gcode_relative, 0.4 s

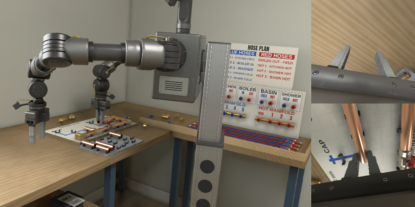R 537 -306 33, 0 0 -100, -94 33 0, 20. L 580 278 92, 0 0 -100, 2 -100 0, 60. Base. Camera -145 1444 542, 20 -96 -20, -97 -21 7

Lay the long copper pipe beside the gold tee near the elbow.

T1 G91 G1 X-2.2 Y-5.2 Z-6.3 A0.0 B0.0 C0.0 S0.2
